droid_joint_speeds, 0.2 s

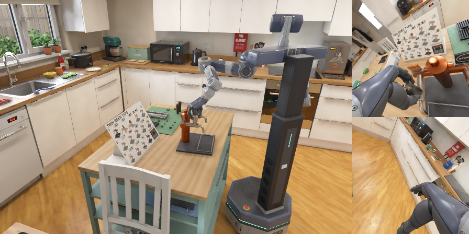R joints 95 24 -43 122 46 -105 -24, 330 -405 255, 0 0 -100, 100 0 0, 96, tips 15 -12 123, 21 106 124, 4 106 125, -13 107 122, -28 104 102. L joints 43 89 103 117 -45 -73 -87, 55 587 244, 0 0 -100, -11 -99 0, 30, tips 15 -23 125, 24 -67 126, 6 -68 126, -10 -43 56, -22 -41 51. Torso joints 688. Base. Camera -1194 1184 877, 85 -32 -42, -35 -94 0

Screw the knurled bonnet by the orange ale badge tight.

[0.00, 0.00, 0.00, 0.00, 0.00, 0.00, 0.00, 0.00, 0.000, 0.000, 0.000, 0.000, 0.000, 0.000, 0.000, 0.000, 0.000, 0.000, 0.000, 0.000, 0.000, 0.000, 0.000, 0.00, 0.00, 0.00, 0.00, 0.00, 0.00, 0.00, 0.61, 0.001, 0.022, 0.000, 0.001, -0.026, 0.000, 0.000, -0.023, 0.000, 0.000, 0.000, 0.000, -0.001, 0.002, 0.005, 0.000, 0.000, 0.000, 0.00]
